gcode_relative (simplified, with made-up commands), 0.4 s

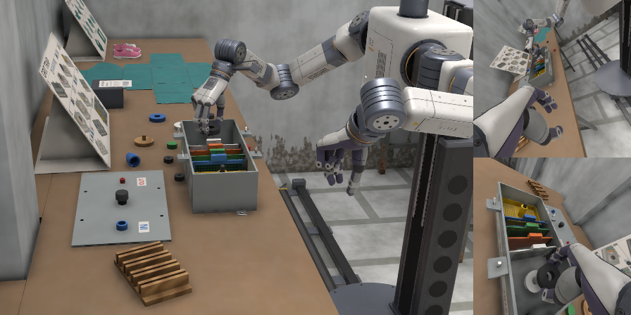R 552 -129 111, 0 0 -100, 72 69 0, 48, tips 14 14 124, 24 77 126, 6 78 125, -10 43 56, -22 42 51. L 380 480 220, 1 0 -100, -26 96 0, 35, tips 15 -22 125, 24 -71 125, 6 -72 126, -10 -40 66, -21 -39 59. Base. Camera 792 1525 752, -17 -90 -40, -98 18 3

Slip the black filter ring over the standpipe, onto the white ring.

T1 G91 G1 X0.1 Y0.8 Z-3.9 A0.4 B0.3 C0.0 S33.6
T2 G91 G1 X0.0 Y0.0 Z0.0 A0.0 B0.0 C0.0 S34.8
